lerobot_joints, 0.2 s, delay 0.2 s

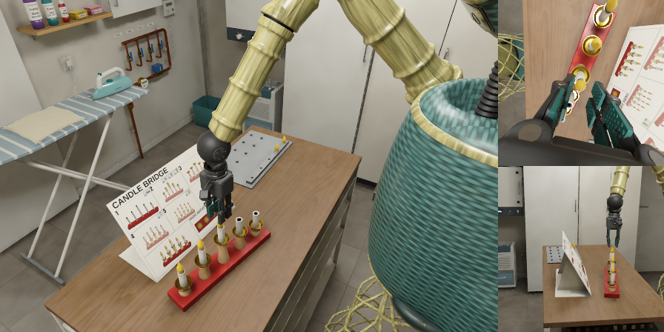R joints 140 -13 35 110 -25 -32 153, 589 151 245, 0 0 -100, 99 -11 0, 30. Torso joints 804. Base. Camera 142 716 947, 42 -69 -60, -86 -51 -1
{"j1.pos": 139.5, "j2.pos": -13.3, "j3.pos": 35.1, "j4.pos": 109.5, "j5.pos": -25.4, "j6.pos": -32.2, "j7.pos": 153.4, "grip.pos": 27, "t1.pos": 803.8, "forward.pos": 0.0, "left.pos": 0.0, "turn_left.pos": 0.0}

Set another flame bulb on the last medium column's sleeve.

{"j1.pos": 141.2, "j2.pos": -6.3, "j3.pos": 34.1, "j4.pos": 112.4, "j5.pos": -29.1, "j6.pos": -35.1, "j7.pos": 145.8, "grip.pos": 27, "t1.pos": 803.7, "forward.pos": 0.0, "left.pos": 0.0, "turn_left.pos": 0.0}
